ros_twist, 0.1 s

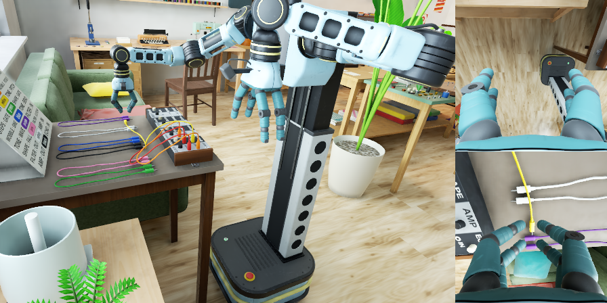R 536 -395 75, -1 4 -100, 100 -10 -1, 17, tips 19 -16 131, 19 17 131, -19 16 131, -19 -17 131. L 368 362 291, 0 0 -100, 0 -100 0, 112, tips 19 66 131, 19 -66 131, -19 -66 131, -19 66 131. Base. Camera 699 867 525, -42 -79 -46, -90 43 8

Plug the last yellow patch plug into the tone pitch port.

right_twist: {linear: {x: -0.001, y: 0.013, z: -0.100}, angular: {x: 0.00, y: 0.00, z: 0.00}}
right_gripper: {position: 0.017}
right_thumb: {thumb_x: 0.000, thumb_y: 0.000, thumb_z: 0.000}
right_index: {index_x: 0.000, index_y: 0.000, index_z: 0.000}
right_middle: {middle_x: 0.000, middle_y: 0.000, middle_z: 0.000}
right_ring: {ring_x: 0.000, ring_y: 0.000, ring_z: 0.000}
left_twist: {linear: {x: 0.000, y: 0.000, z: 0.000}, angular: {x: 0.00, y: 0.00, z: 0.00}}
left_gripper: {position: 0.112}
left_thumb: {thumb_x: 0.000, thumb_y: 0.000, thumb_z: 0.000}
left_index: {index_x: 0.000, index_y: 0.000, index_z: 0.000}
left_middle: {middle_x: 0.000, middle_y: 0.000, middle_z: 0.000}
left_ring: {ring_x: 0.000, ring_y: 0.000, ring_z: 0.000}
cmd_vel: {linear: {x: 0.000, y: 0.000}, angular: {z: 0.00}}
